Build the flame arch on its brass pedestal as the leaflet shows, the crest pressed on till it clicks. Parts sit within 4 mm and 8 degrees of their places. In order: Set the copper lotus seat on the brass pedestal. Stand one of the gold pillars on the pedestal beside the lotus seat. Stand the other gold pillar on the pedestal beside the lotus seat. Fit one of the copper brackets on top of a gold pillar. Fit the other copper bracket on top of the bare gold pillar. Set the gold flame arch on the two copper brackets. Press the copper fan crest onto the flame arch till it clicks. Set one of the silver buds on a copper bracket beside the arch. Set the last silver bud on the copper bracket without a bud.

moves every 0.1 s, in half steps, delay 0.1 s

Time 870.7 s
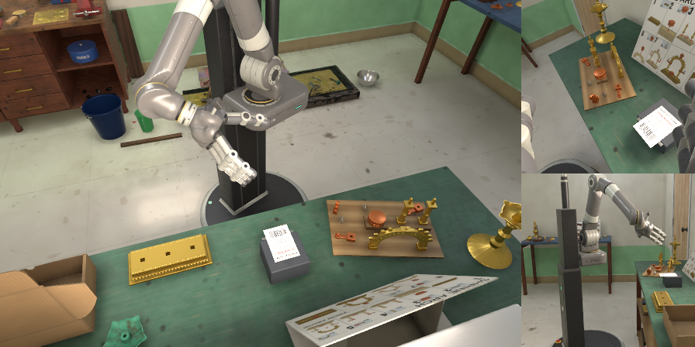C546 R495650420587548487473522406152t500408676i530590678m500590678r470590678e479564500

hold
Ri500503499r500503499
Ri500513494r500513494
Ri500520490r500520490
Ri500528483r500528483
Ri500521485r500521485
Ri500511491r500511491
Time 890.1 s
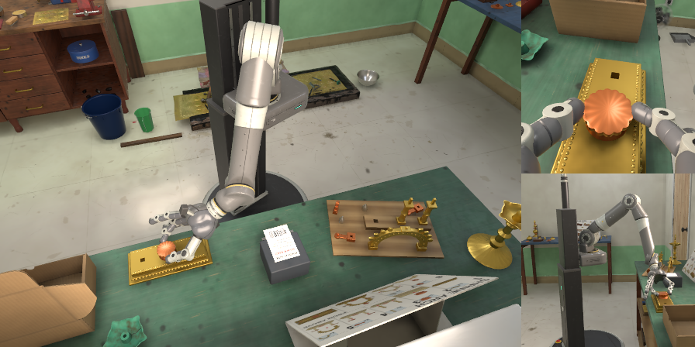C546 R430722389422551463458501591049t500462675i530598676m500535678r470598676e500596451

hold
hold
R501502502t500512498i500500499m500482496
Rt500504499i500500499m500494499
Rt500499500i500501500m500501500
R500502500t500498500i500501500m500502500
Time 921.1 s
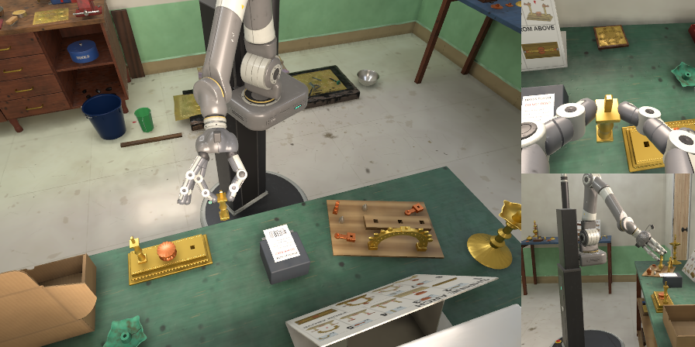C546 R470672398510561422401498486020t500476675i530599675m500520677r470594676e494559516

R392526485488494497500e422524441
R409552488489496498500
R438570494492498499500
R470576497
R490572500
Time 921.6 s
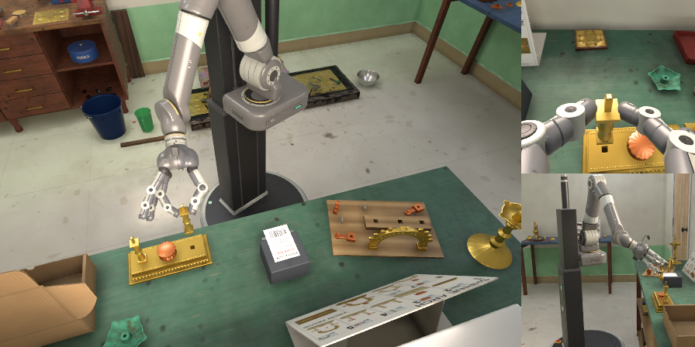C546 R446685395515553417402498482020t500476675i530599675m500520677r470594676e473566499

R497562500
R500548500
R501536502
R501522502
Rt500515494i500499500m500481493
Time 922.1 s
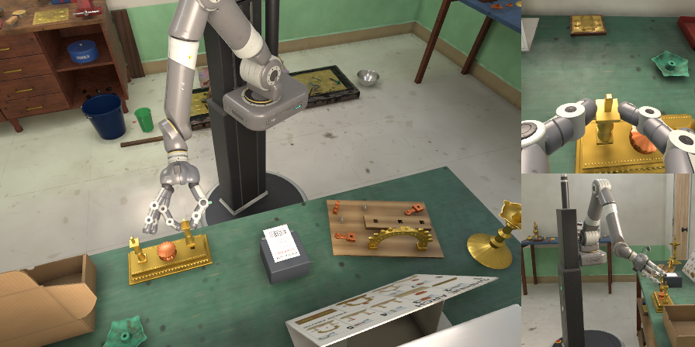C546 R445699395514553417402498482020t500476675i530599675m500520677r470594676e463574489

hold
hold
Ri500497501m500480493
R503502500
R504506502
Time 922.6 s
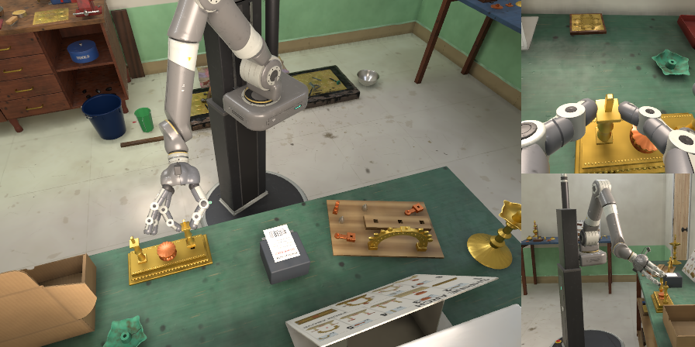C546 R445700395514553417402498482020t500477675i530596676m500520678r470594676e462575488

R504508502
R501508502
R501508502
R501508502
R501512502e488508497
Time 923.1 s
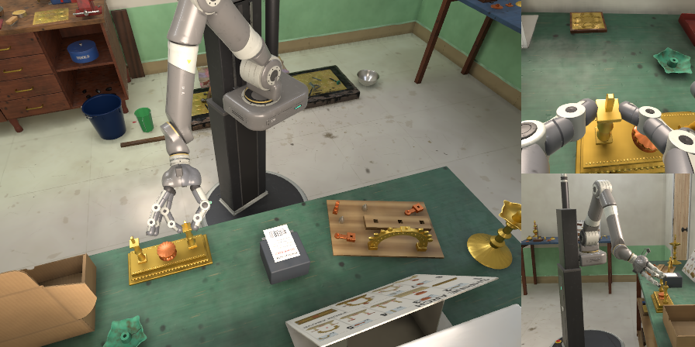C546 R446702395514553416402498482020t500477675i530595676m500521678r470594676e462576487

R500500500500500500500
hold
hold
Rm500478491
hold
hold
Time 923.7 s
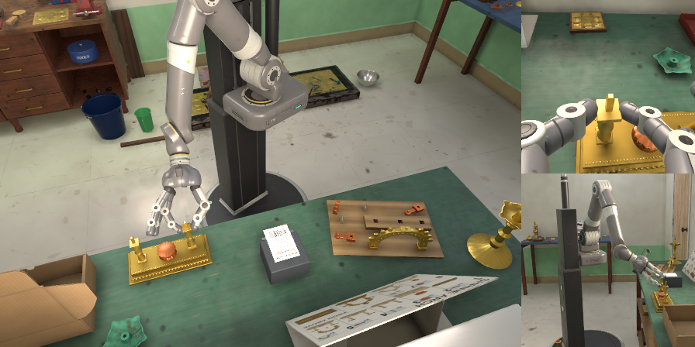C546 R446702395514553416402498482020t500477675i530595676m500521678r470594676e461576487

R501492502
R501488502
hold
hold
hold
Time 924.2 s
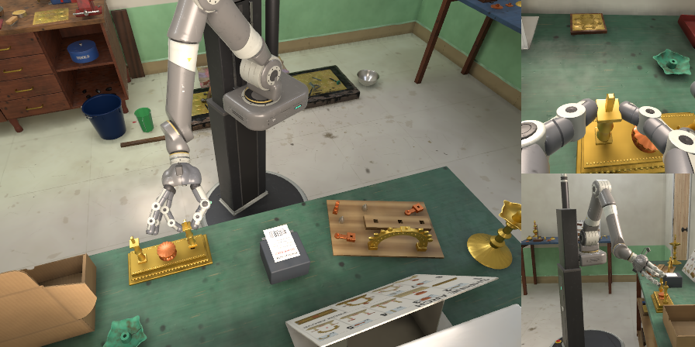C546 R446701395514553416402498482020t500477675i530595676m500521678r470594676e462575488

hold
R500502500498502504500
R500506500499504506500
R501508502
R501506502
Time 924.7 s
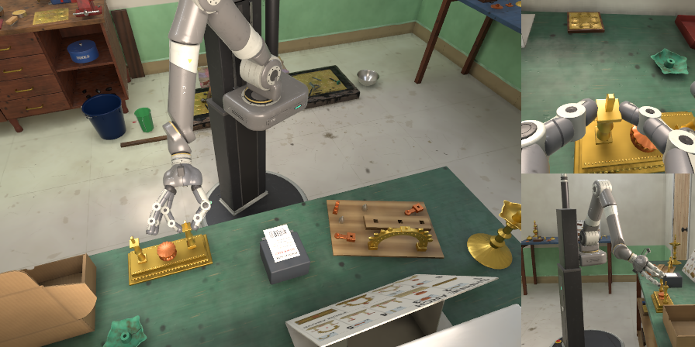C546 R446702395511553416401496484020t500477675i530595676m500521678r470594676e462575487

R500508500
R500508500
R500508500
R500508500
R500510500
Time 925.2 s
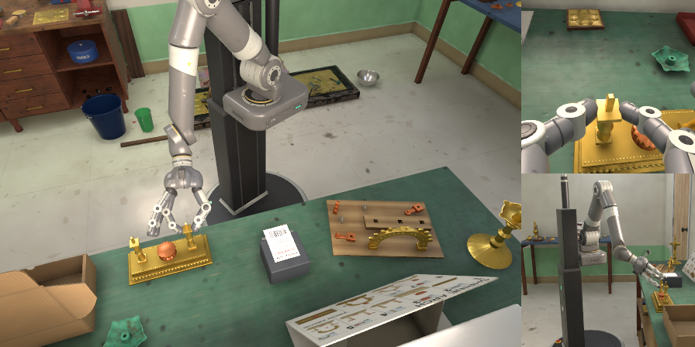C546 R446704395511553416401496484020t500477675i530595676m500521678r470594676e461577485

hold
hold
R501500502
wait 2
Rt500507498m500488496
Rt500499500m500499500
Rt500498500m500501500
R500502500t500498500m500503500
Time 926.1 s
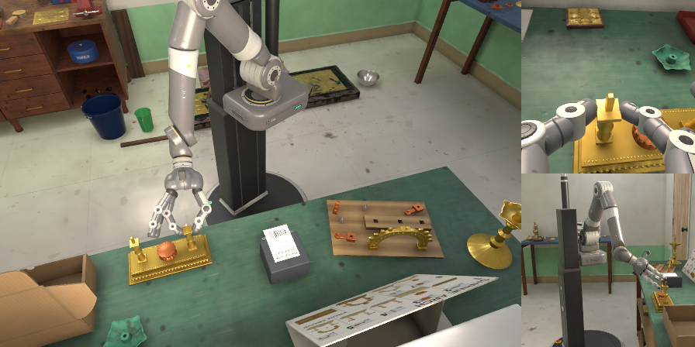C546 R446705395511553416401496484022t500476675i530595676m500521678r470594676e460577484

Rt500497500m500503500
R500500500t500494500i500508496m500506500r500509496
Ri500519490r500519490
Rt500497501i500520488
Rt500498501i500516489r500519488
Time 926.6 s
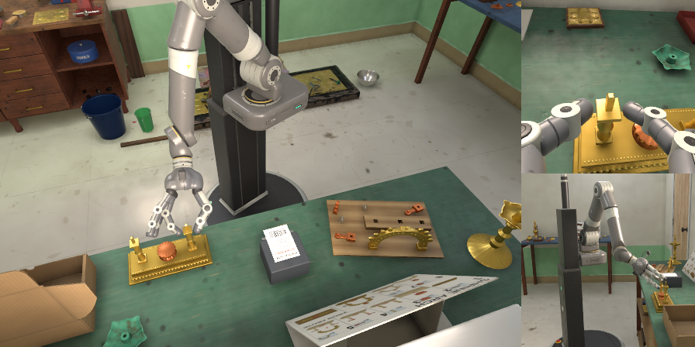C546 R446705395511553416401496484034t500471675i530603672m500527678r470603672e460578484

Ri500510492r500513491
Ri500509493r500509492
Ri500506495r500504496
Ri500504497r500503497
hold
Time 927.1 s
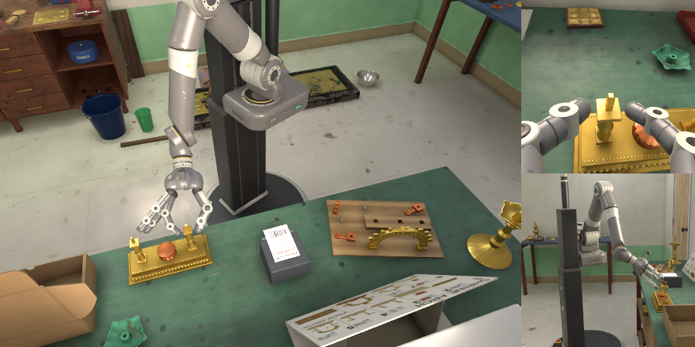C546 R446705395511553416401496484037t500469676i530624658m500529678r470620661e460578484

Ri500502498
R500496500t500498500m500502500r500505496
R500492503
R499484506
R499476506r500501499
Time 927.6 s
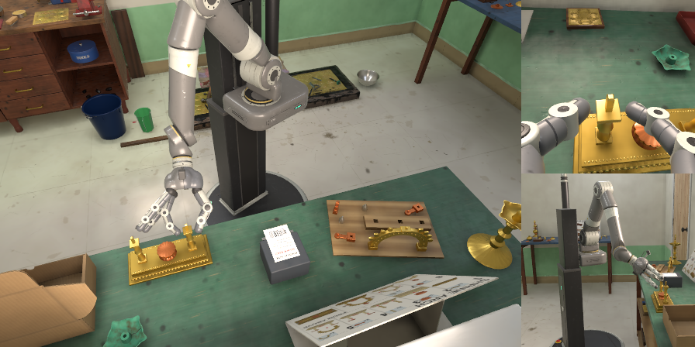C546 R446705395511553416401496484039t500468676i530625657m500530678r470624658e461577485

R499466506
R499460508
R506450508500498500500
R520438510504494499500
R547440510511486502500
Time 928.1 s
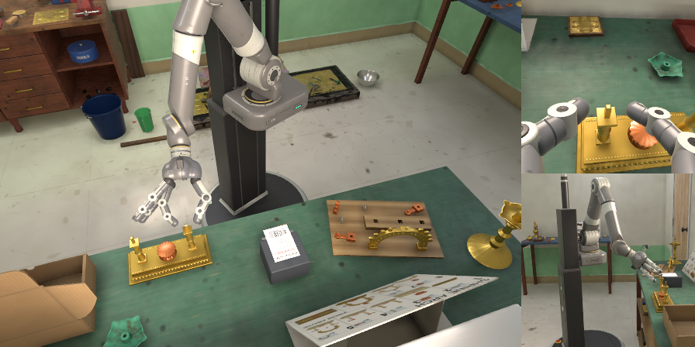C546 R446695397512553416401496484041t500467676i530625657m500531678r470625657e467571492

R579456509518478504500
R599474506522472506500
R609488506525468507500
R614496505526466508500
R615498504526466511500
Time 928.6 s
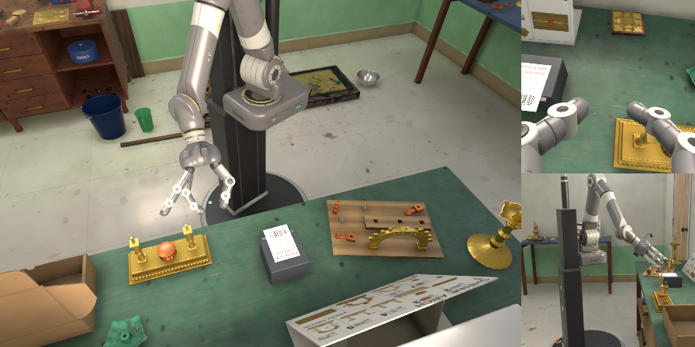C546 R469684400526567430407497463041t500467676i530625657m500531678r470625657e482563503

R615498504524466512500
R615498504522468513500
R616500506522468513500
R615498504522466516500
R615498504520466517500
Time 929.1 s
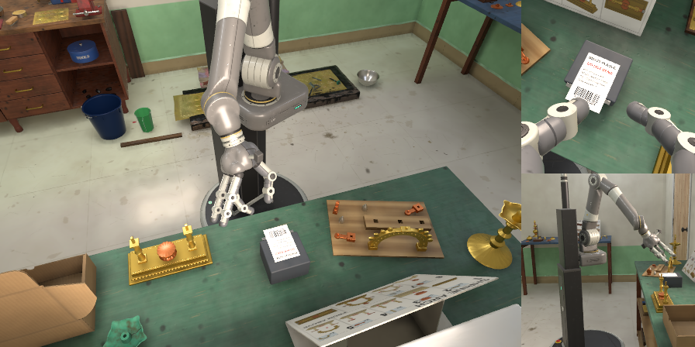C546 R501684402534583456423498436041t500467676i530625657m500531678r470625657e492561504

R615498504519468519500
R616498506517468520500
R616500506515468521500
R616500506515468521500
R616500506514468522500
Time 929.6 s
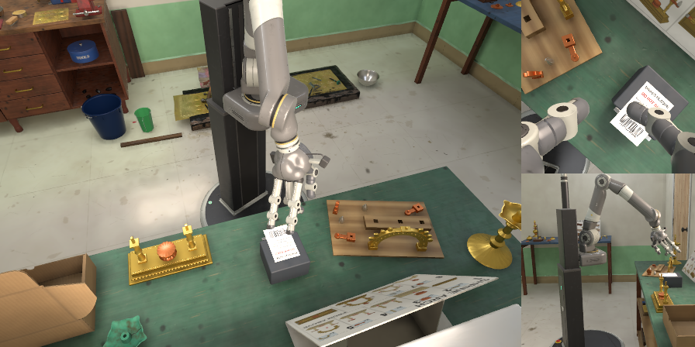C546 R533684404527594482448499415041t500467676i530625657m500531678r470625657e500563496

R616506506512466523500
R614520505509468523500e552534439
R596544506506474518500
R568570504502480513500
R540582503502488509500
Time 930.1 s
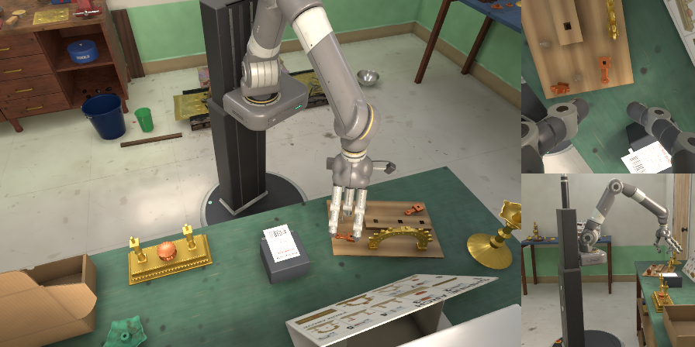C546 R564689405510600498475501403041t500467676i530625657m500531678r470625657e514571481

R516584501
R502574499
R498562501
R498548501499500498500
R498538501
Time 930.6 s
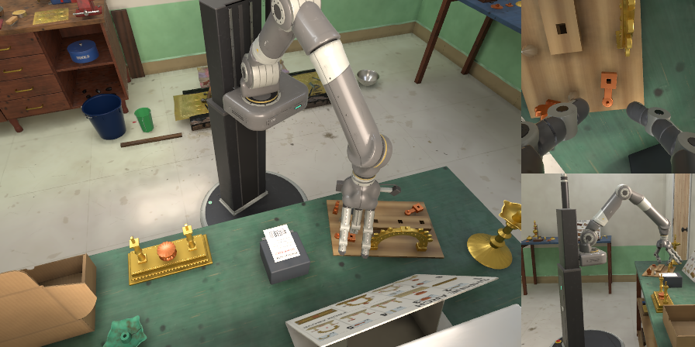C546 R569710405506600500480501402041t500467676i530625657m500531678r470625657e522580470

R497524500
hold
R500500500
hold
hold
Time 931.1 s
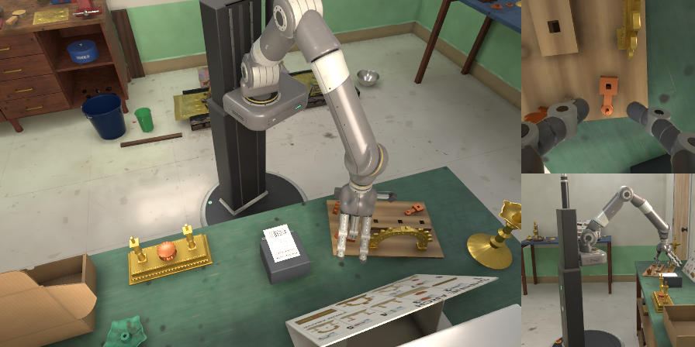C546 R569716406506600500480501402041t500467676i530625657m500531678r470625657e523583467

R500516500
R503534500
R503544500
R502542499
R500536500498500501500
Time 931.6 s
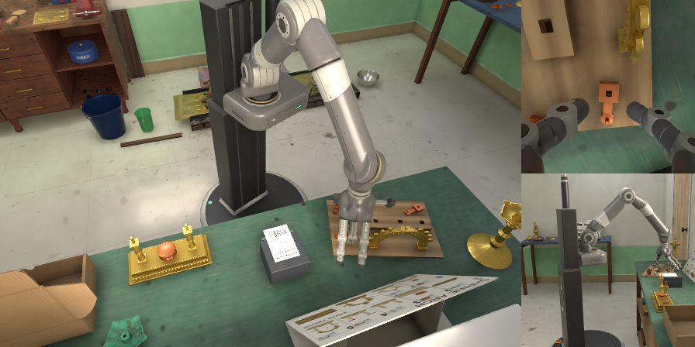C546 R569724405506600500480501402041t500467676i530625657m500531678r470625657e524585465

R500530500
R501522502
R500516500
R500508500
R500502500
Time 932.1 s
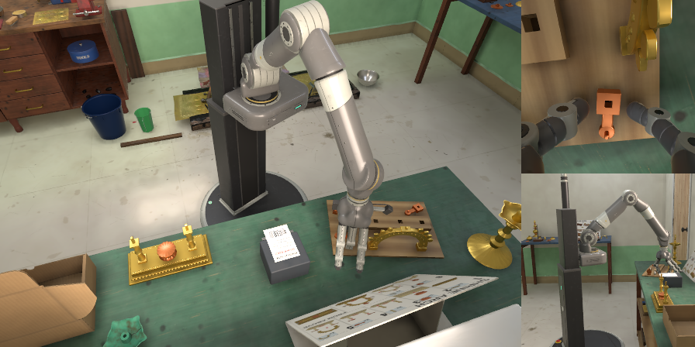C546 R569730405505600499480500402040t500467676i530625657m500530678r470625657e527589462

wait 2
Rt500509500m500492500
Rt500512500m500488500
Rt500512500m500488500
Rt500505499i500498502m500493498r500498501
Rt500507497i500493506m500489495r500494505
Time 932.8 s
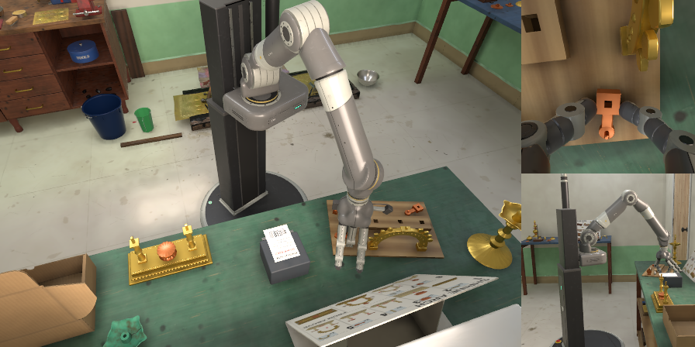C546 R569730406505600499480500402023t500476676i530625657m500522679r470625657e527589462

Rt500510496m500483493r500493506
Ri500493506m500485494r500492506
Rt500512496i500492506m500484494r500492506
Ri500492506r500492506
Ri500492506r500492505
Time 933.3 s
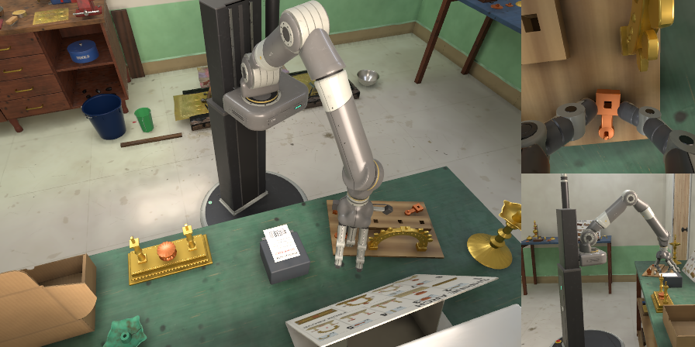C546 R569730406505600500480501402021t500476676i530614666m500520677r470614666e527589461

Ri500492505r500492505
R500500500i500494504r500492505
R500496500i500497502r500492505
R500490500i500497502r500492504
R500484500i500498501
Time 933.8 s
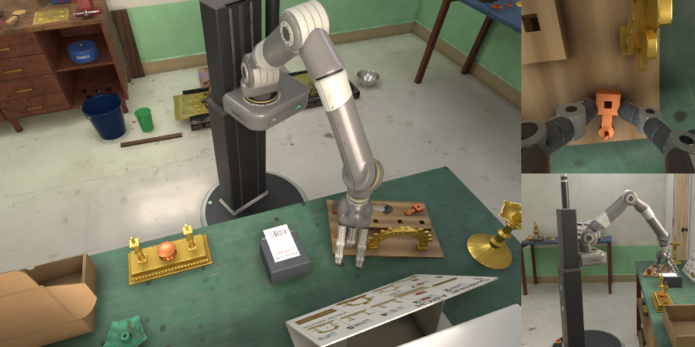C546 R569730406505600499480501402021t500477676i530606671m500520677r470602673e527589462

R500482500i500499500r500496502
R500480500r500497501
R500472500i500498501r500497501
R500460500i500496502e484482512
R499446498e480476520
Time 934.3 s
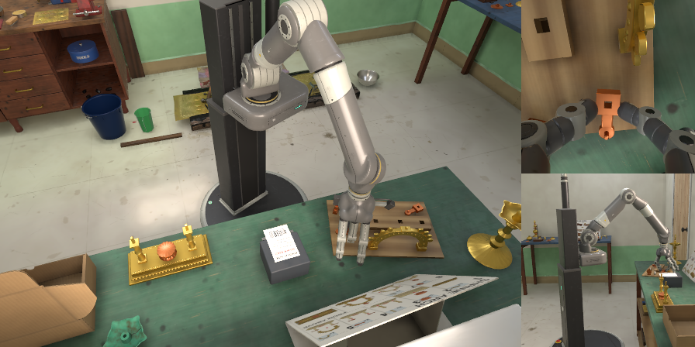C546 R569723405505600499480500402021t500477676i530603673m500520677r470595676e525586464

R494432499
R480422497500498500500i500497501
R455418493500496500500
R426430488503494500500i500497501
R404454484503492500500i500496501
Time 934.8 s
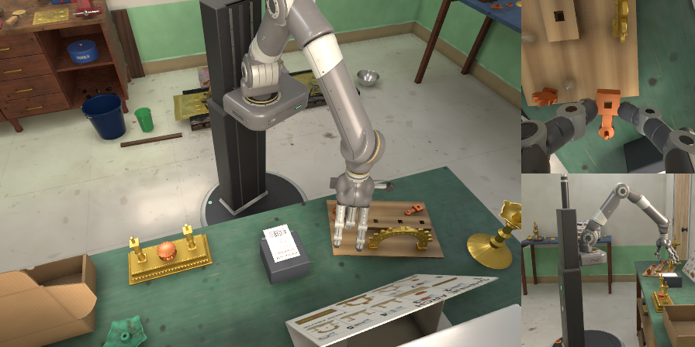C546 R562703404506600499482500402021t500477676i530598675m500520677r470594676e518577473

R391474481503490500500
R387484482501490502500
R387488482500490500500
R387488482500490500500
R385488483501490502500
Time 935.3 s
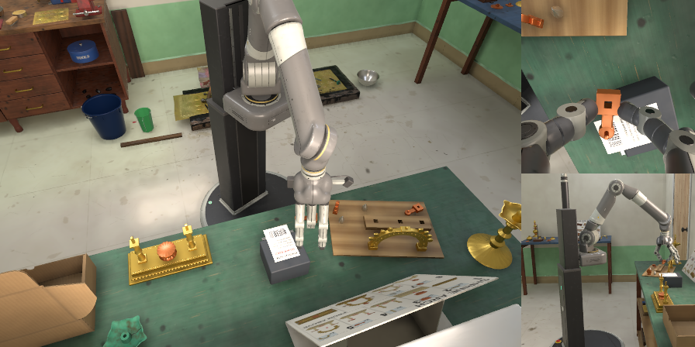C546 R532697400506600500492500400021t500477676i530594676m500520677r470594676e505572478

R385488483501490502500
R389488481501492502500
R387488482501492502500
R387488482500490500500e455506496
R387488482500490500500e454508495
